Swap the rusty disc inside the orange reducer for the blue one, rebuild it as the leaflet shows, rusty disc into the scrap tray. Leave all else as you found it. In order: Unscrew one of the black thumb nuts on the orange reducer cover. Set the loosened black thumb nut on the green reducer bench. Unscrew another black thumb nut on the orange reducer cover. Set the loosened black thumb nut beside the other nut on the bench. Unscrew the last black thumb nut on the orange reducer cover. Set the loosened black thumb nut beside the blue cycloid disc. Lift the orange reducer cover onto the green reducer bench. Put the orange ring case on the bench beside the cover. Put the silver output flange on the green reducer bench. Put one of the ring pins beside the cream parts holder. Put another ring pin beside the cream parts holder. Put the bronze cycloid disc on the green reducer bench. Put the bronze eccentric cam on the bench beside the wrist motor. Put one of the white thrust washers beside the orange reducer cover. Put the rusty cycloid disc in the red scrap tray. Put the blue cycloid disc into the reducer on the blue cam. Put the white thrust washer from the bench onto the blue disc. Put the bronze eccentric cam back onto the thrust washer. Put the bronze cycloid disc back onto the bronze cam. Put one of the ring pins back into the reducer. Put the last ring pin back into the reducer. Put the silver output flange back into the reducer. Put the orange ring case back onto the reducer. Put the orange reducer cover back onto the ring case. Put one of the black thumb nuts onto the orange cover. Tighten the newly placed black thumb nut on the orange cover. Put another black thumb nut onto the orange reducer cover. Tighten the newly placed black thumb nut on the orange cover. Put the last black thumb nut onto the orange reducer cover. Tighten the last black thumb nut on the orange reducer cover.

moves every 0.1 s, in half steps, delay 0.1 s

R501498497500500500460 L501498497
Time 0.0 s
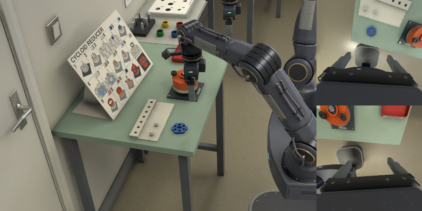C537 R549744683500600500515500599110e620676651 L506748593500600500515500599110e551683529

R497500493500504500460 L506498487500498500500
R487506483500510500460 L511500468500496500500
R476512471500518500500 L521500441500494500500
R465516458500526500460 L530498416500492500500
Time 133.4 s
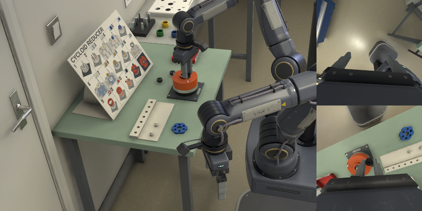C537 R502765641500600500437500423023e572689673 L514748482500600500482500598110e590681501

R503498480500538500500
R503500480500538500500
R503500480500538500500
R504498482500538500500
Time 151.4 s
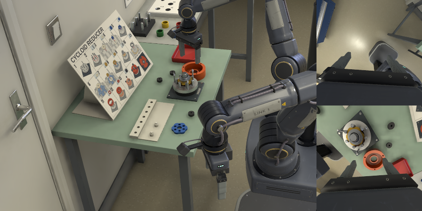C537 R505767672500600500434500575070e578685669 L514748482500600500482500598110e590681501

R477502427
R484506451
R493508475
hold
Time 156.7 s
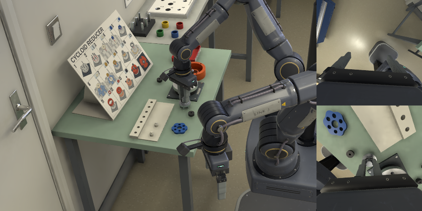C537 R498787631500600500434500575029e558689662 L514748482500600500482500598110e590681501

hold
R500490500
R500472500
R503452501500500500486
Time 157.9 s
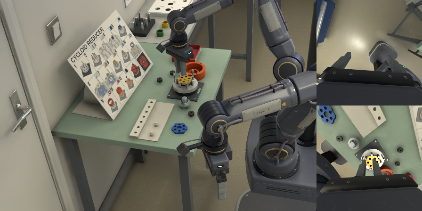C537 R496767656500600500434500575019e570686667 L514748482500600500482500598110e590681501

R498532563
R500542539
R500536517
R501522504
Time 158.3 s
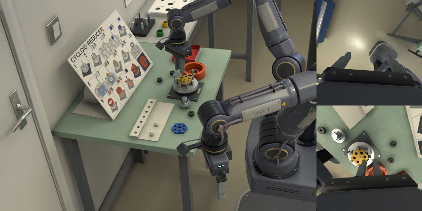C537 R495775665500600500434500575019e568689670 L514748482500600500482500598110e590681501

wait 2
R502498499
R502500499
hold
R502504499
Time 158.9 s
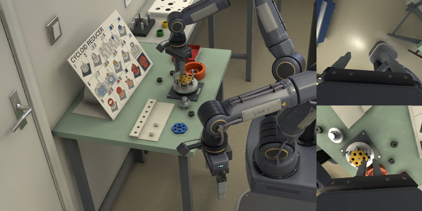C537 R495776665500600500434500575019e568689671 L514748482500600500482500598110e590681501

R502506499
R502506499
R502506499e501506508
R502508499
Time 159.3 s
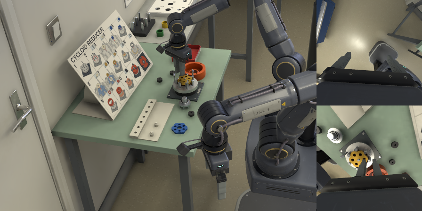C537 R495778665500600500434500575019e568690671 L514748482500600500482500598110e590681501

R503508501
hold
R502502499
R502502499
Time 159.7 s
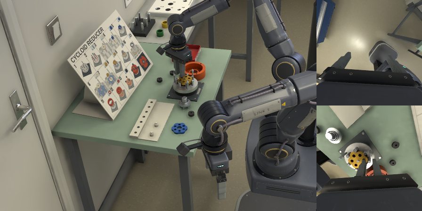C537 R495779665500600500434500575019e567690672 L514748482500600500482500598110e590681501

R502502499
R502502499
R502502499
hold
R502498499
hold
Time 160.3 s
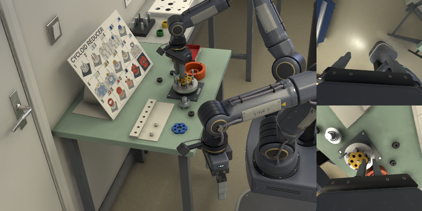C537 R495779665500600500434500575019e567690672 L514748482500600500482500598110e590681501

hold
hold
hold
hold
R503500501500500500481
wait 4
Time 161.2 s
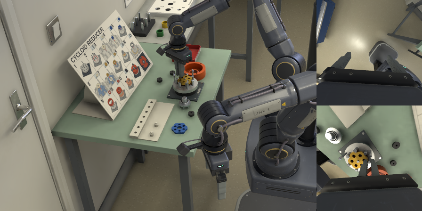C537 R495779665500600500434500575009e567690672 L514748482500600500482500598110e590681501

hold
R502498499
R502492499
R502482499
R502468499
R503458501
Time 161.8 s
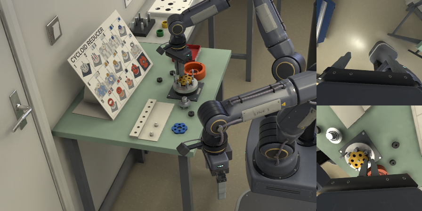C537 R495776665500600500434500575009e568690671 L514748482500600500482500598110e590681501

R503448501499500503500
R502446499
R502450499
R502464499
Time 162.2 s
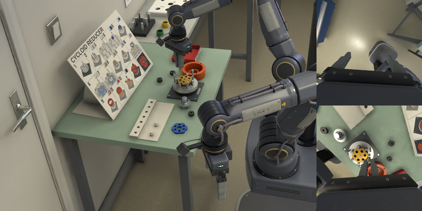C537 R495766665499600500434500575009e572687670 L514748482500600500482500598110e590681501

R503480501
hold
hold
hold
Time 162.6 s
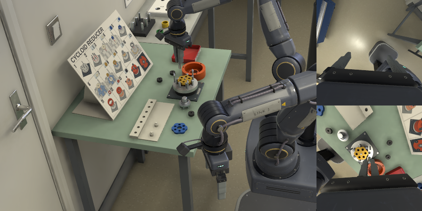C537 R496763665499600500434500575009e572687669 L514748482500600500482500598110e590681501

R493488492
R478476481
R455480461
R436492445
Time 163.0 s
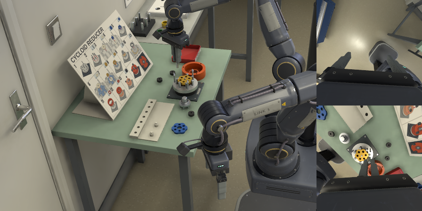C537 R490759660499600500434500575009e567688668 L514748482500600500482500598110e590681501

R427498436
R423498433500500500500
R424502435
R427512436
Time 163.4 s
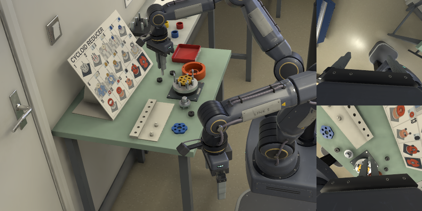C537 R473760646500600500434500575009e550695661 L514748482500600500482500598110e590681501

R445538450
R461564465
R478576482
R491576493
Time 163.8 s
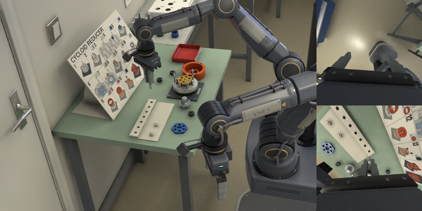C537 R464772638500600500434500575009e539702656 L514748482500600500482500598110e590681501

R500558500
R503538501500500500500
R503518501
hold
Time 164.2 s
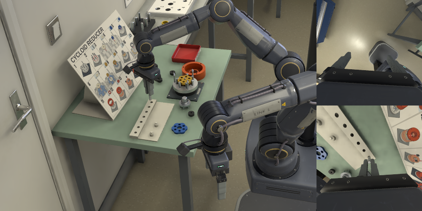C537 R463781638500600500434500575009e538705657 L514748482500600500482500598110e590681501

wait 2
R503500501
R504504500
R505508502
hold
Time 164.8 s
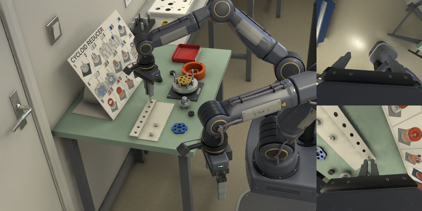C537 R464782638500600500434500575009e538705657 L514748482500600500482500598110e590681501

R503504501
hold
R503504501
hold
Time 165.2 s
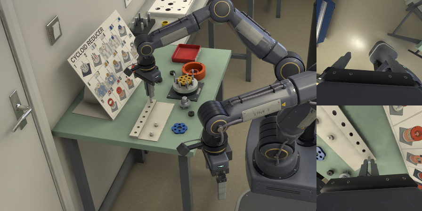C537 R464783638500600500434500575009e538705657 L514748482500600500482500598110e590681501

R502502499
R502502499
R502504499
R503508501
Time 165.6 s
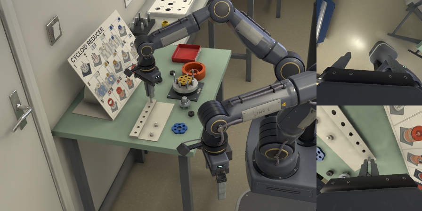C537 R464784638500600500434500575009e537705657 L514748482500600500482500598110e590681501

R503510501
R501508502
R500504500
hold
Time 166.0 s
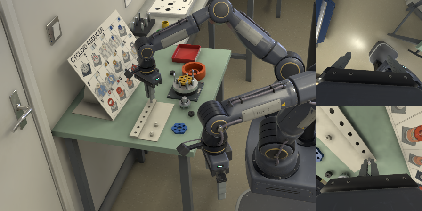C537 R464786638500600500434500575009e537706658 L514748482500600500482500598110e590681501

hold
R503500501500500500510
hold
hold
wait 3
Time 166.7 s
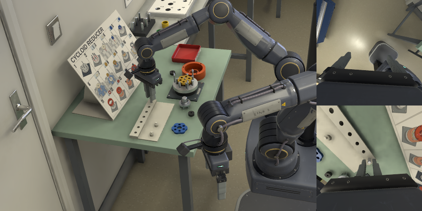C537 R464786638500600500434500575019e537706658 L514748482500600500482500598110e590681501

R502486499e502500506
R502464499
R508440503
R517424504
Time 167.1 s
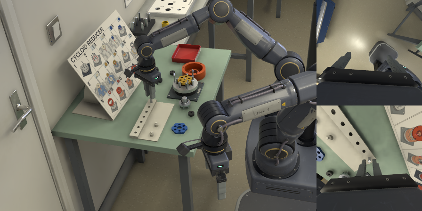C537 R464781638500600500434500575019e538704658 L514748482500600500482500598110e590681501

R542426514
R572446526
R592470534
R604486538
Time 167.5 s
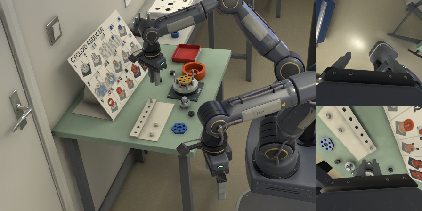C537 R475768642500600500434500575019e552694662 L514748482500600500482500598110e590681501

R608496538
R608498536
R598508534
R586526530
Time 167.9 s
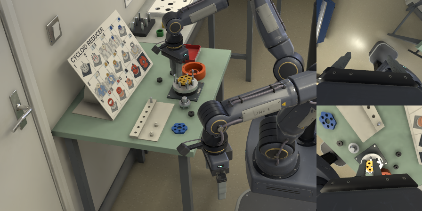C537 R497767650500600500434500575019e573685666 L514748482500600500482500598110e590681501

R559538521
R527538509
R507528502
R502512499
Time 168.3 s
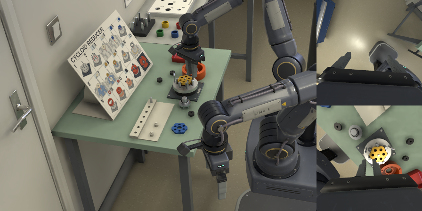C537 R507775653500600500434500575019e577684667 L514748482500600500482500598110e590681501

hold
hold
hold
R501502502
R501506502
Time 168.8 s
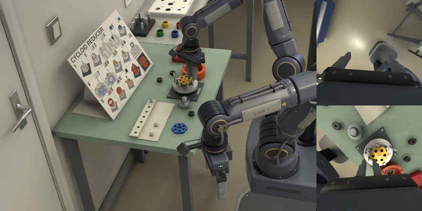C537 R507776653500600500434500575019e577684667 L514748482500600500482500598110e590681501

R503508501
R502508499
R502508499
R502508499499500503500
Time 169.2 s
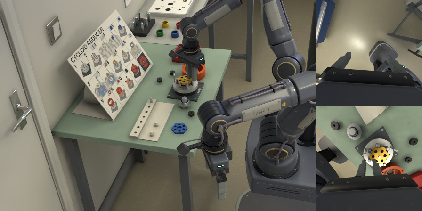C537 R507778653500600500434500575019e576684668 L514748482500600500482500598110e590681501

R502506499
R503504501
R501502502
R501502502
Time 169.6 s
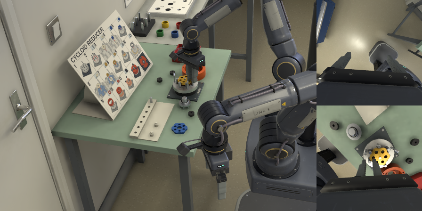C537 R507779653499600500434500575019e576684668 L514748482500600500482500598110e590681501

R500502500
R502504499
R502500499
hold
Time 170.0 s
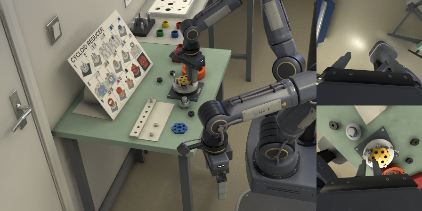C537 R507779653499600500434500575019e576684668 L514748482500600500482500598110e590681501

hold
hold
hold
hold
R502500499500500500481
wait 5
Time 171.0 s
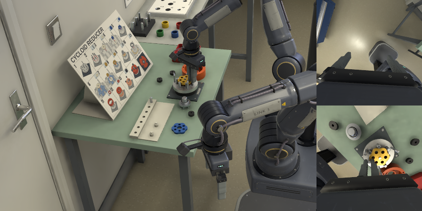C537 R507779653499600500434500575009e576684668 L514748482500600500482500598110e590681501

R500498500
R502490499
R502482499
R502468499500500500500
R501458502499500498500
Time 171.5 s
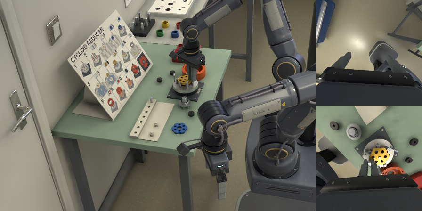C537 R507777653500600500434500575009e577684667 L514748482500600500482500598110e590681501

R503448501
R502444499
R502454499
R502468499
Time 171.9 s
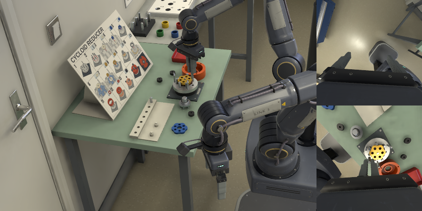C537 R507765653500600500434500575009e581682666 L514748482500600500482500598110e590681501

R501482502
hold
hold
hold
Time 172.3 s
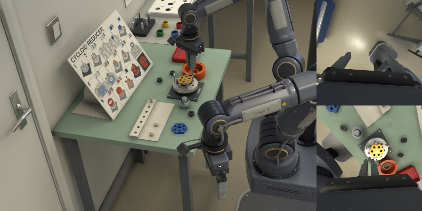C537 R507763653500600500434501575009e581682665 L514748482500600500482500598110e590681501

hold
R491486493
R474476482
R449480466
R426492451
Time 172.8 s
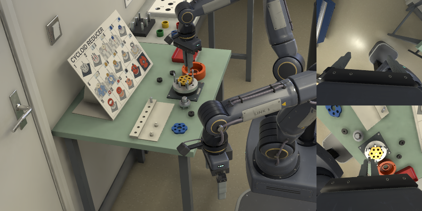C537 R501759650500600499434501575009e576683665 L514748482500600500482500598110e590681501

R410498444
R410500442
R410500442
R410500442
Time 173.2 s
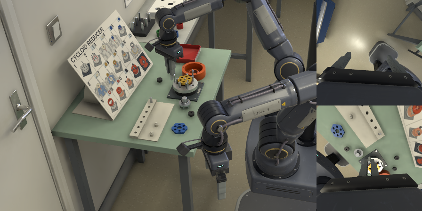C537 R481759637501600500434501575009e555690660 L514748482500600500482500598110e590681501

R414502443501500502500
R417508444
R432534455
R449560468
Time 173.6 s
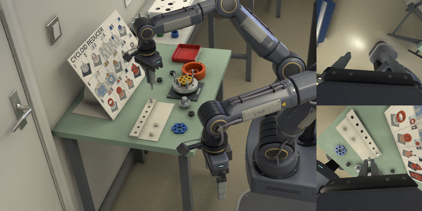C537 R464763625501600500434501575009e538701649 L514748482500600500482500598110e590681501

R470578483
R489578493
R500562500
R503542501
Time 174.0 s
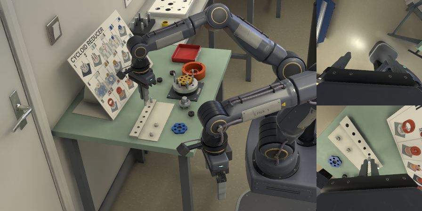C537 R459779623500600500434500575009e532707648 L514748482500600500482500598110e590681501

R501518502
hold
R503498501
hold
hold
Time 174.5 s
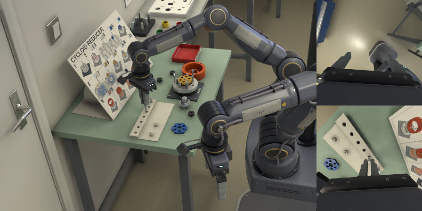C537 R459781623500600500434500575009e532708648 L514748482500600500482500598110e590681501

R503502501
R503506503
R503508503
R503504501
R502502499
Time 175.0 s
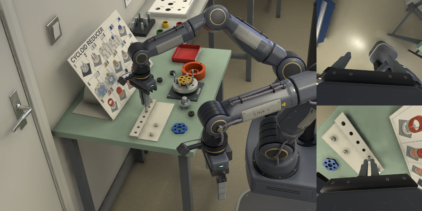C537 R459783623500600500434500575009e532708649 L514748482500600500482500598110e590681501

R502502499
R503502501
R503502501
R503502501
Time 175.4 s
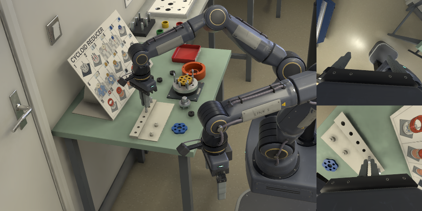C537 R459783623500600500434500575009e532708649 L514748482500600500482500598110e590681501

R503504501
R503506501
R503508501
R503508501
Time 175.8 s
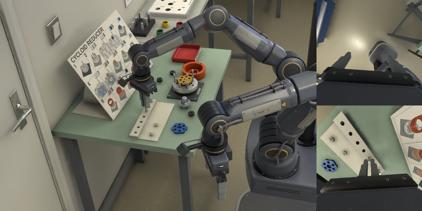C537 R459785623500600500434500575009e531709649 L514748482500600500482500598110e590681501

R503506501
hold
hold
R503502501500500500510
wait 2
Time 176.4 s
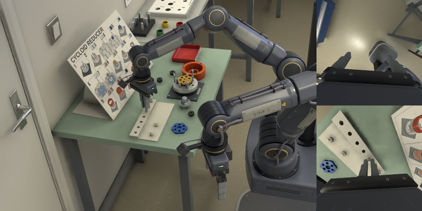C537 R459786623500600500434500575009e531709649 L514748482500600500482500598110e590681501

hold
hold
hold
R503486501
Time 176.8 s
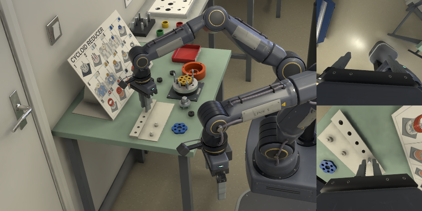C537 R459786623500600500434500575019e531709649 L514748482500600500482500598110e590681501

R503468501e503496503
R505446502500500500540
R510428509500500500540
R525424521500500500540
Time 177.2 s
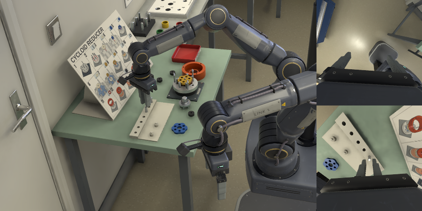C537 R460778623500600500434500575019e534706649 L514748482500600500482500598110e590681501

R550440541500500500540
R569466557500500500532
R578482565
R579494567
